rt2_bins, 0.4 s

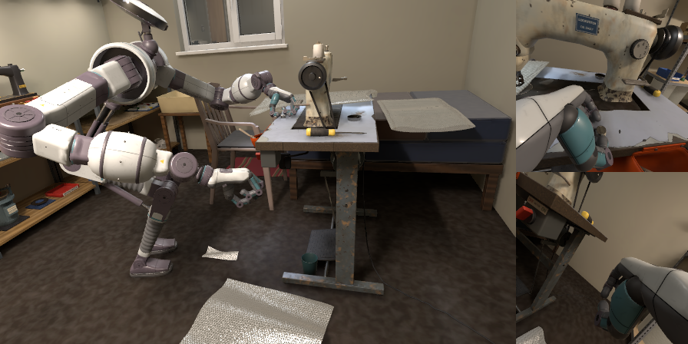R 557 -631 622, 42 -1 -91, 91 -3 42, 0, tips 24 44 133, 27 73 136, 8 54 93. L 755 -114 764, -16 -65 -74, -96 28 -3, 20, tips 24 -30 133, 25 -86 135, 9 -54 93. Base. Camera 522 -1602 1132, 6 92 -39, 99 -10 -8

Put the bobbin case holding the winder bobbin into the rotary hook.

0 128 128 128 128 128 128 255 128 128 128 128 128 128 128 128 128 128 128 128 128 128 128 230 128 124 128 129 133 128 128 128 128 128 128 128
